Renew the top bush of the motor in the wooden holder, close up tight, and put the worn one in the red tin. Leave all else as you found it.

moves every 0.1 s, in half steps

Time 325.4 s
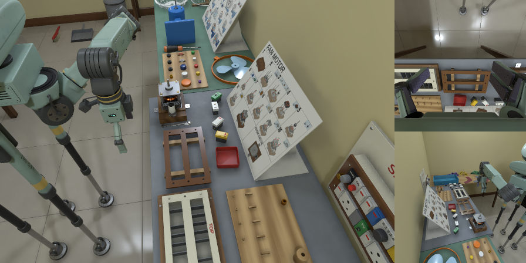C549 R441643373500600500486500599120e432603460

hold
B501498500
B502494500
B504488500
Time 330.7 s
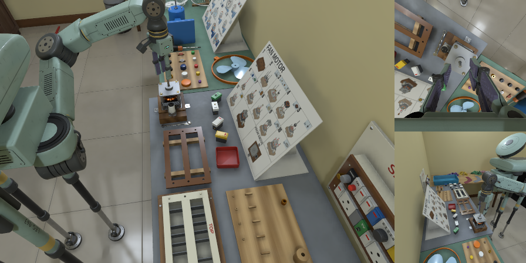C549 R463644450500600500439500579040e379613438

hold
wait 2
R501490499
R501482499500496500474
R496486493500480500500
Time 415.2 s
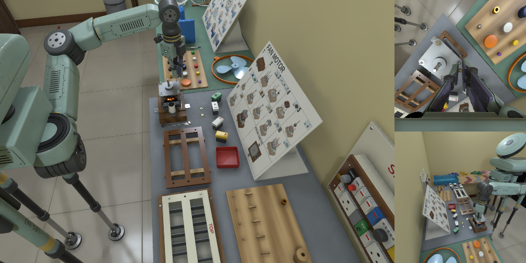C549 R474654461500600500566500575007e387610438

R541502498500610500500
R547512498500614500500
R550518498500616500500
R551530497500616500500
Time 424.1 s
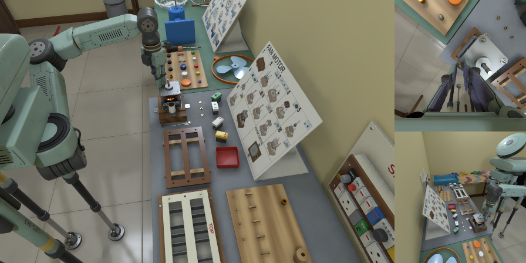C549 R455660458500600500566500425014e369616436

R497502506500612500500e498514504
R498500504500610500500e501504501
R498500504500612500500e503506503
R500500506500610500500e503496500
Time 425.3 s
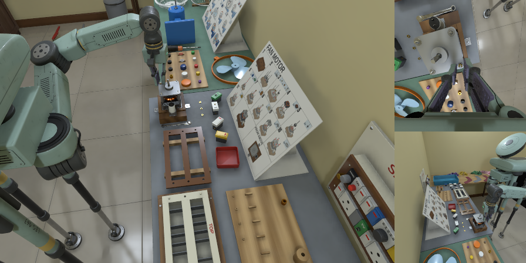C549 R456660460500600500402500521014e371619438

R504500499501612499500
R504500496500612500500
R504500496500602500492
R503500497500562500500
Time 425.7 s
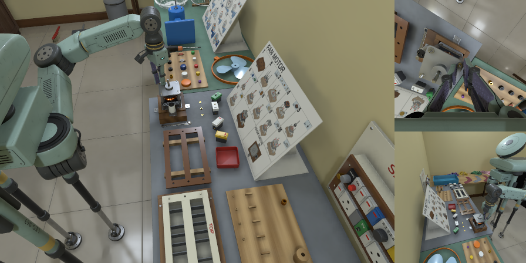C549 R457660460500600500440500580013e372622439

R501500499500522500500
hold
R500500500500500500500
R500500500500500500497
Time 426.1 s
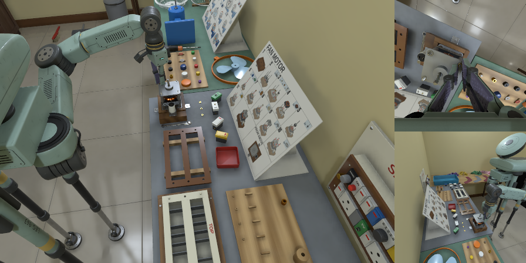C549 R457660459500600500449500586007e372623439

R500500500500492500500
R499500501500454500500e497482494
R497500503500412500500
R496500504500392500500
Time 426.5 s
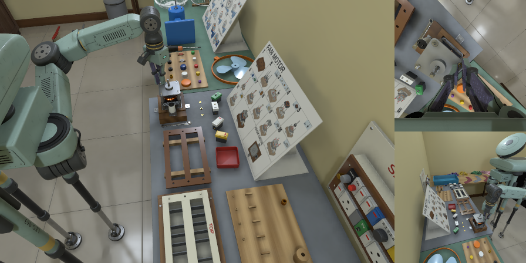C549 R457660460500600500423500564007e371620438

R494500503500390500500
R493500501500388500500
R494500500500388500500
R496500498500388500500e495462483
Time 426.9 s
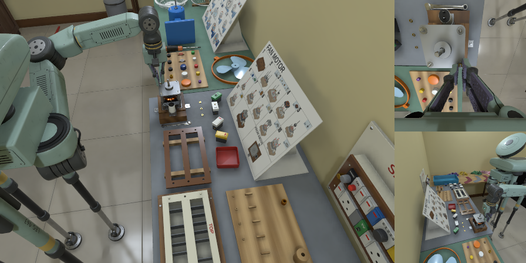C549 R455660460500600500403500475007e370614436

R494500497500390500500e496484493
R496500496500388500500
R496500496500390500500e496500498
R497500494500390500500e499504501
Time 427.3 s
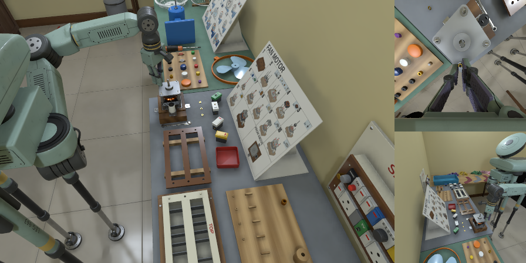C549 R454660459500600501453501412007e368611434

R499500496500390500500e497496497
R500500494499388499500e500500500
R500500494499390499500e500502500
R503500494500390500500e500506503
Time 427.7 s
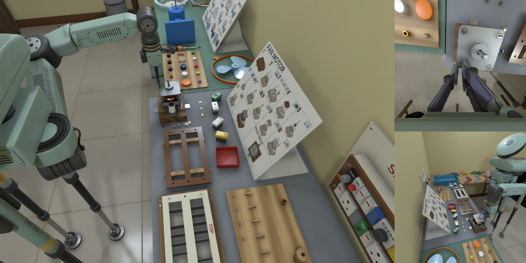C549 R454660458500600500524500403007e368611434

R503500494500388500500e503504503
R504500496500390500500e503504503
R506500497500390500500
R506500497500390500500e504500502
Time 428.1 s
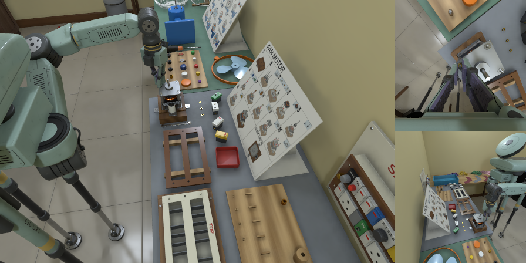C549 R455660457500600500593500463007e369610434

R506500500500396500507e503504503
R503500500499434499500
R501500501500476500500
R500500500
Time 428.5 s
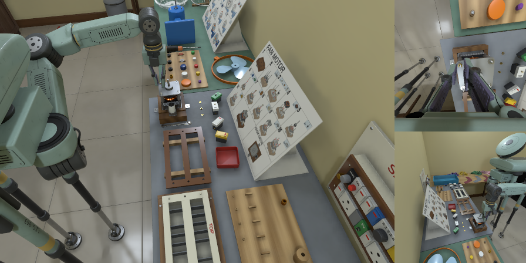C549 R456660457500600500600500502014e369611434

hold
hold
hold
R497500500500548500500
R496500501500594500500
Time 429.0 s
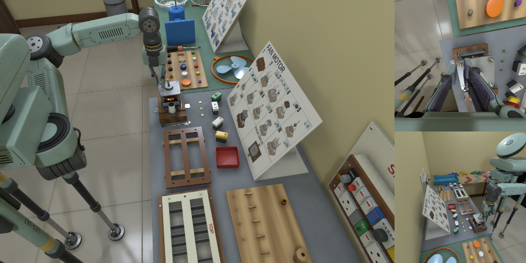C549 R456660457500600500599500488014e369612435

R494502503500608500500
R496502504500610500500
R496500504500612500500
R497500506500610500500e499506501
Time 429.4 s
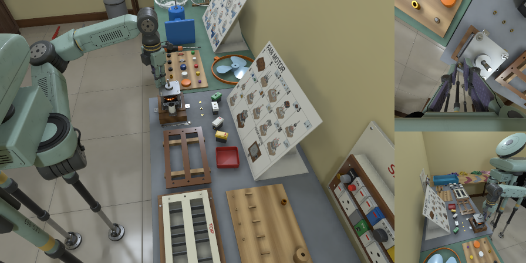C549 R454660458500600500557500418014e369619437

R498500504500608500500
R500500506500612500500e500490497
R501500507500610500500
R500500506500612500500e501504501
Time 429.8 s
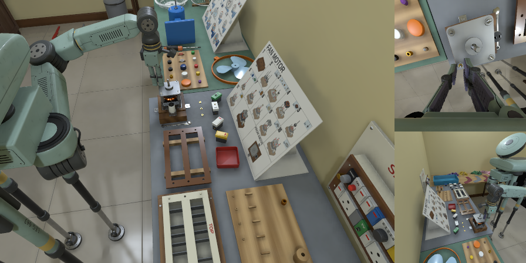C549 R454660459500600500478500402014e369619437

R503500506500610500500e501496499
R504500504500608500500
R506500503500612500500e507498502
R506502503500612500500e504492499
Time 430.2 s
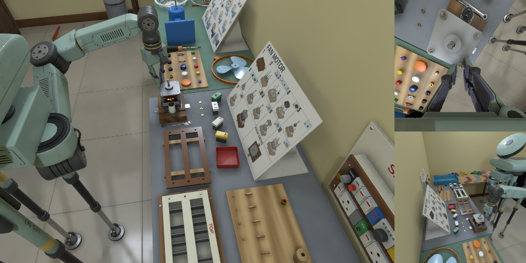C549 R455660460500600500413500450014e370619438

R504500502500612500500
R506498500500612500500e506496500
R507500499500612500500e506494500
R506500497500612500500
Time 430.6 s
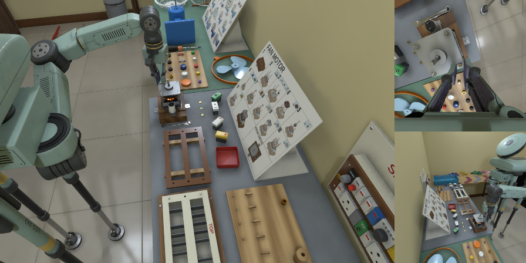C549 R456660460500600500405500532014e371618438

R506500497500610500500e503506503
R504500496500604500492e500492497
R502500496500562500500
R500500500500524500500
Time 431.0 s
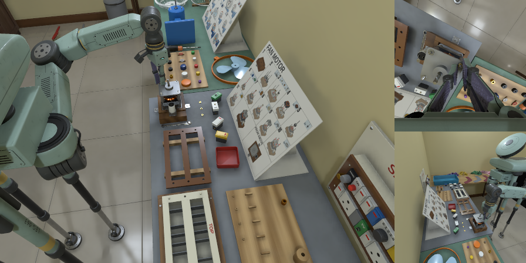C549 R457660459500600500447500585008e372619438

hold
hold
R500500500501498499497
R500500500501492499500
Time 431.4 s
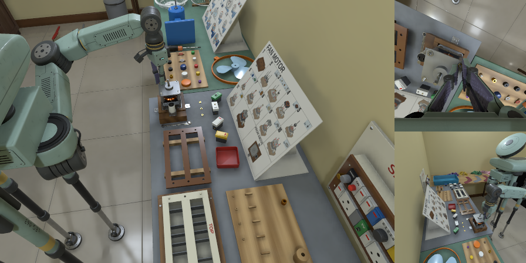C549 R457660459500600500448500586007e372619438

R500500503500454500500
R498500504500412500500
R496500504500390500500
R494500503500390500500e494464484
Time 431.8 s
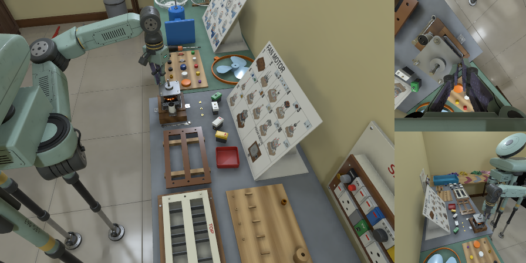C549 R457660460500600500412500547007e371616437

R493500501500388500500
R494500500500390500500e495488494
R494500500500390500500
R494500497500388500500e496500498
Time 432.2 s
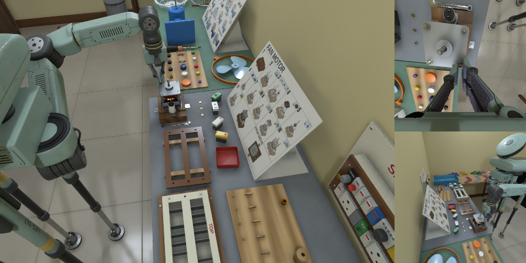C549 R455660460500600500406500466007e369611434

R494500497500386500500e494504500
R496500496500388500500e496508501
R496500496500388500500e497502500
R497500494500390500500e497494497
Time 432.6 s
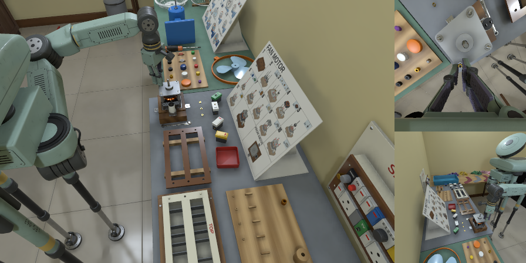C549 R455660459500600500454500411007e368612434

R499500493500390500500e497500500
R500500494500390500500e500500500
R502500493499388499500e501504501
R503500494499388499500
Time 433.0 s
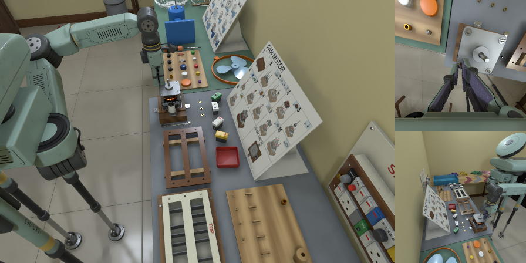C549 R454660458500600500545500411007e368611434

R503500494500390500500e504502502
R504500496500388500500e504500502
R506500497499388499500e505508506
R506500497500398500507e507504505
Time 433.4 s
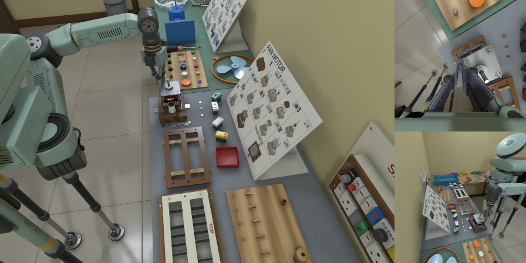C549 R455660457500600500596500473007e369611434

R504500499500436500500
R501500499499476499500
hold
R499500501500508500500
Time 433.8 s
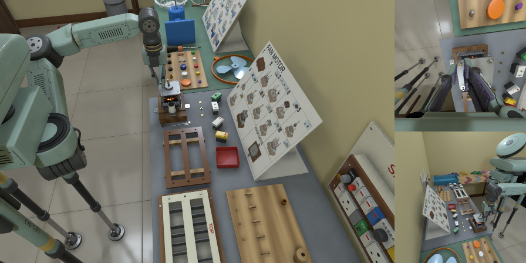C549 R456660457500600500600500502014e369611434

R499500501500546500500
R496500501500588500500
R494500503500608500500
R494500503500610500500
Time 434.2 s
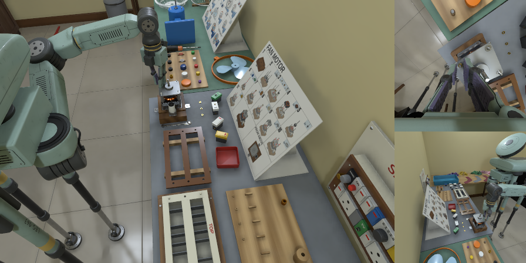C549 R455660457500600500586500449014e369616436

R496500504500610500500e498514504
R497500506500612500500e500500500
R497500506501612501500
R498500504501612501500e500500500
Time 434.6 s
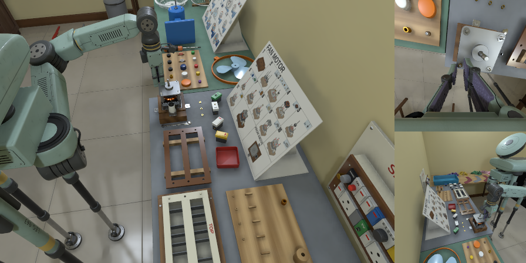C549 R454660458500600500520500402014e369619437

R501500507500612500500e500500500
R501500507500610500500e503506503
R504502504500610500500e503496500
R504500504500612500500
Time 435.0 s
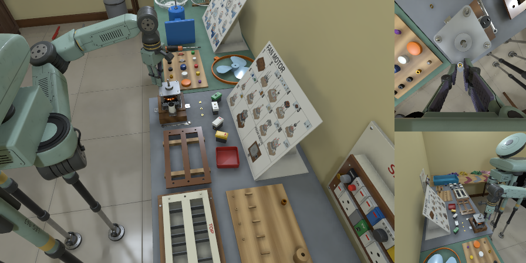C549 R455660460500600500441500420014e369619437

R504498504500612500500e504492499
R506500503500610500500e504494499
R506500500500610500500e506504503
R507500499500612500500e506496500
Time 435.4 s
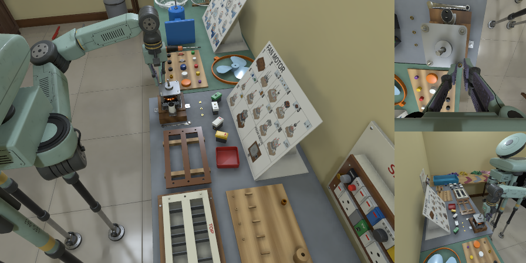C549 R455660460500600500402500480014e370619438

R506500500500612500500
R504500499500612500500e504510504
R506500497500610500500e503494500
R504500496500604500492
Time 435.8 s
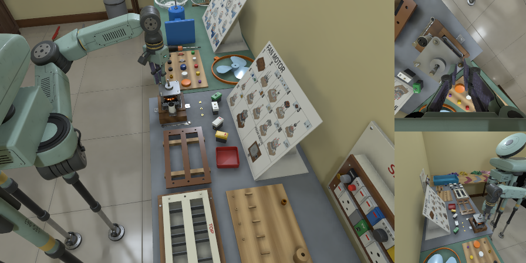C549 R457660460500600500426500567014e371619438

R503500497500566500500
hold
hold
R499500499500500500500
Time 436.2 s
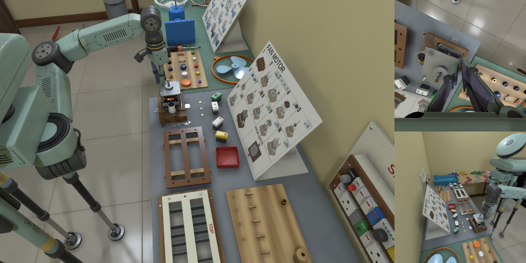C549 R457660460500600500448500586008e372620439

R499500499500500500497
hold
hold
R499500501500454500500e496482493
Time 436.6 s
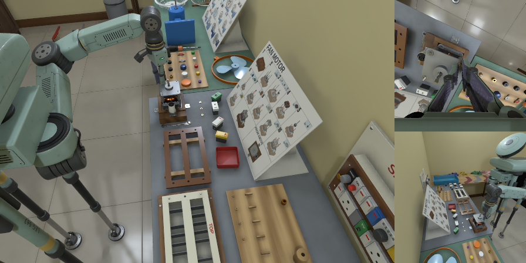C549 R457660460500600500449500586007e372620439

R497500503500406500500
R494500503500388500500
R494500503500392500500
R494500500500390500500
